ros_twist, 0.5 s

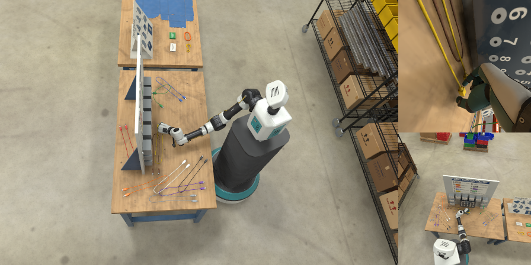R 539 -419 14, -32 -62 -72, 89 -46 0, 16, tips 15 25 124, 15 69 125, 6 43 74, -10 40 66, -22 39 59. Base. Camera 972 517 1968, -30 -35 -88, -88 45 12

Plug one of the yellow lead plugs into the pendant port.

twist: {linear: {x: 0.000, y: 0.000, z: 0.000}, angular: {x: 0.00, y: 0.00, z: 0.00}}
gripper: {position: 0.005}
thumb: {thumb_x: 0.000, thumb_y: 0.017, thumb_z: 0.002}
index: {index_x: 0.002, index_y: -0.021, index_z: 0.000}
middle: {middle_x: 0.000, middle_y: 0.000, middle_z: 0.000}
ring: {ring_x: 0.000, ring_y: 0.000, ring_z: 0.000}
little: {little_x: 0.000, little_y: 0.000, little_z: 0.000}
cmd_vel: {linear: {x: 0.000, y: 0.000}, angular: {z: 0.000}}
